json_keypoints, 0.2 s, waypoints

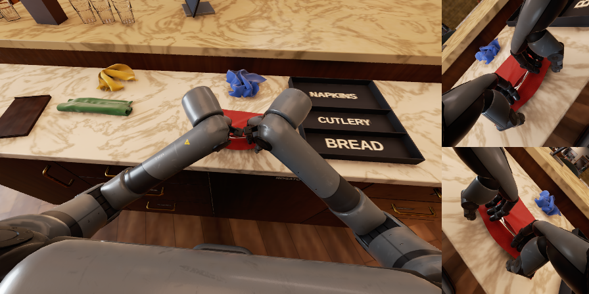R 463 -78 33, -20 -5 -98, 93 30 -20, 28, tips 17 25 123, 26 69 124, 6 69 124, -15 69 121. L 458 35 34, -18 5 -98, -94 28 19, 29, tips 17 -24 124, 26 -69 125, 6 -69 125, -15 -69 121. Base. Head 5 56. Camera 121 6 510, 56 5 -83, 8 -100 0
{"right": {"points": [486.6, -71.3, 150.2, 440.7, -85.0, 37.6, 485.4, -70.4, 27.9], "thumb": [17.1, 24.5, 123.3], "index": [25.5, 68.7, 124.3], "middle": [5.6, 69.3, 124.2], "ring": [-14.6, 69.2, 120.7]}, "left": {"points": [480.3, 28.8, 151.8, 435.4, 42.1, 38.7, 481.3, 28.5, 29.4], "thumb": [16.9, -24.0, 123.6], "index": [25.5, -69.3, 124.7], "middle": [5.6, -69.2, 124.5], "ring": [-14.5, -69.0, 121.3]}, "base": [0.0, 0.0, 0.000], "head": [0.083, 0.974]}

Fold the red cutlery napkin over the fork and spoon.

{"right": {"points": [484.9, -71.2, 148.7, 439.1, -85.4, 36.1, 484.1, -71.0, 26.3], "thumb": [17.0, 24.7, 123.3], "index": [25.5, 68.8, 124.3], "middle": [5.6, 69.8, 124.3], "ring": [-14.8, 69.0, 120.5]}, "left": {"points": [479.2, 28.5, 150.1, 434.0, 41.9, 37.0, 479.8, 28.7, 27.6], "thumb": [17.0, -24.1, 123.6], "index": [25.6, -70.0, 124.2], "middle": [5.6, -69.5, 124.7], "ring": [-14.8, -68.6, 121.2]}, "base": [-0.8, 0.0, 0.000]}
